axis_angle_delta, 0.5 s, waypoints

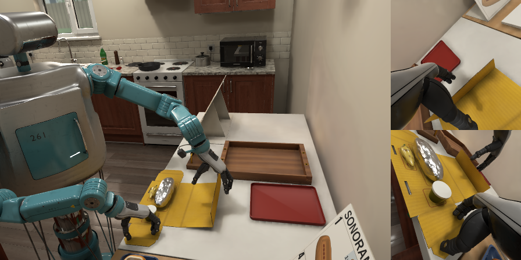R 462 79 16, 1 0 -100, 46 89 1, 62, tips 13 7 124, 22 83 125, 5 83 125. L 541 330 92, -18 -12 -98, -83 -51 22, 96, tips 15 12 123, 21 -107 124, 4 -106 125. Base. Camera 1086 -250 670, -66 63 -41, 71 70 -7

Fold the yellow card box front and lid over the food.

right position: -0.1 -0.3 -1.2; rotation: -0.37 0.56 -0.74 0.4; gripper: 6.0; thumb: 0.2 0.3 0.1; index: 0.0 0.1 0.0; middle: 0.0 0.1 0.0
left position: -1.5 -0.7 -4.2; rotation: -0.49 0.83 0.28 5.8; thumb: 0.0 0.0 0.0; index: 0.0 0.1 0.0; middle: 0.0 0.1 0.0
base: 0.0 0.0 0.0
